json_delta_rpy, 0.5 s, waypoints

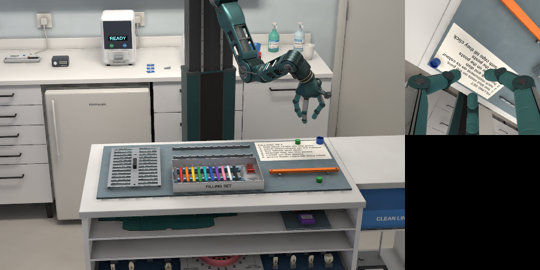R 512 196 174, -6 2 -100, -9 -100 -2, 44, tips 0 -30 152, 26 15 152, -26 15 152. Base. Camera 2624 -856 1139, -87 26 -41, 29 96 0

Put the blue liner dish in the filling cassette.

{"arm": {"position": {"x": -67.6, "y": 88.9, "z": 37.7}, "rotation": {"roll": -0.6, "pitch": 2.7, "yaw": -12.3}, "grip": 0.30, "index": {"index_x": -0.3, "index_y": 0.4, "index_z": -0.4}, "middle": {"middle_x": -0.1, "middle_y": 0.0, "middle_z": -0.1}}, "base": {"forward": -0.1, "left": 0.0, "turn_left": 0.0}}
